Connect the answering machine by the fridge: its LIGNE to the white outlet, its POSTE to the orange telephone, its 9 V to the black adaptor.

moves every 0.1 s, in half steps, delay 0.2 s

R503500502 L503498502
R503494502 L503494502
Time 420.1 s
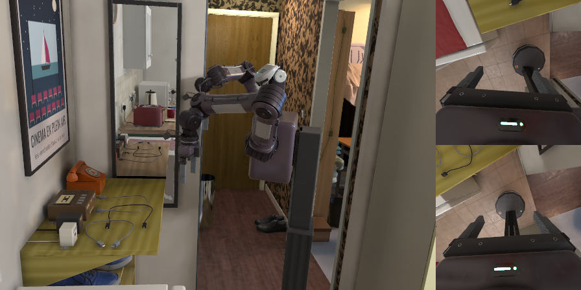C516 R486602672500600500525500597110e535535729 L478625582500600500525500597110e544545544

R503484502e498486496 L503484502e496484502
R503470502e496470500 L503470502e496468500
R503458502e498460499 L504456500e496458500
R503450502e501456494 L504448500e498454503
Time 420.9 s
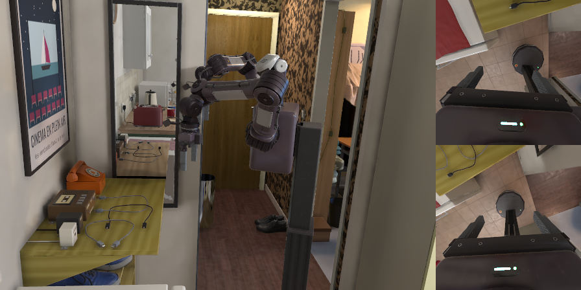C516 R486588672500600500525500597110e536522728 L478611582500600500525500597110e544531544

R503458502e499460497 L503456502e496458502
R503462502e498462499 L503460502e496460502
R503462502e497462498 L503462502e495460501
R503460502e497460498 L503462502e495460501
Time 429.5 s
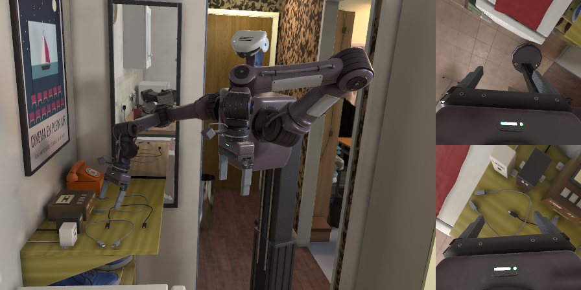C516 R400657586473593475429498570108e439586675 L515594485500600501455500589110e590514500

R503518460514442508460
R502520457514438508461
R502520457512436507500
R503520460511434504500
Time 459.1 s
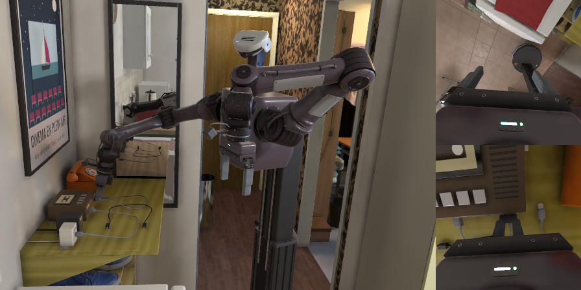C516 R373677638477597498489499599014e445589682 L516594485500600501455499589110e589514500

R489498498498502503520
R500498500500502500500
R503498499
R503500499499498502500
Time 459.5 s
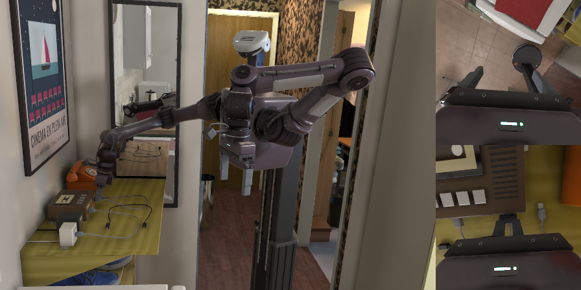C516 R373677638477597498490500600014e445589683 L516594485500600501455500589110e589514500

hold
R508494502
hold
hold
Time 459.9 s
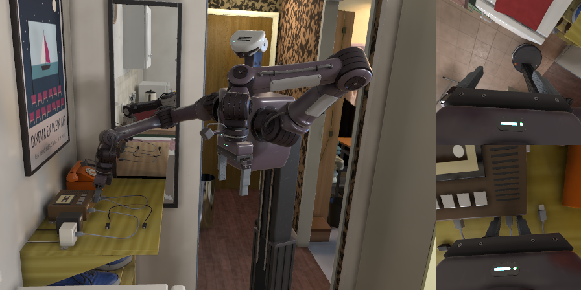C516 R373678638477597498489500599034e445588684 L515594485500600500455500589110e590514500

hold
hold
hold
R506492501e497492501
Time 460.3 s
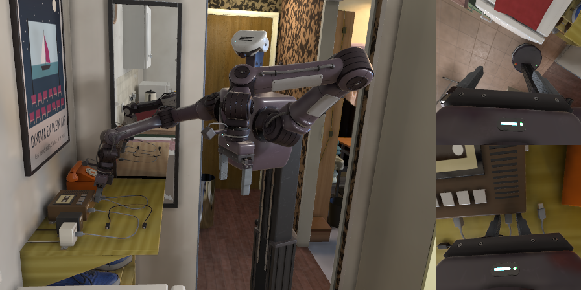C516 R373678638477597498490500599034e445589684 L515594485500600501455500589110e589514500

R508484502
R512472503500500504500
R516462505
R517458515500498504500
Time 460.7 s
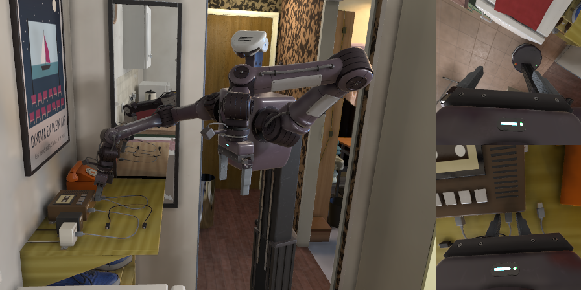C516 R373675638476597497489500599034e445587685 L515594485500600500455500589110e590514500

R516460528501494505500
R511472548502490504500
R502486562503486499500
R495506567500486496500
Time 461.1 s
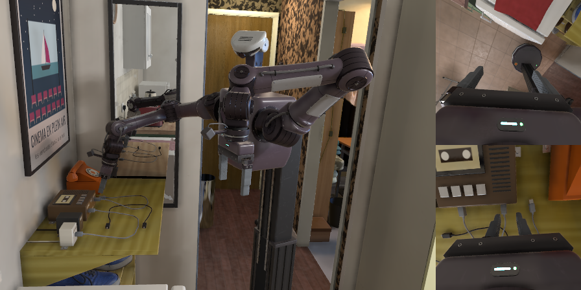C516 R376667643473596497486499599034e449583691 L515594485500600501455500589110e590514500

R489520561500486493500
R487524546500490493500
R487524525500494493500
R492516509
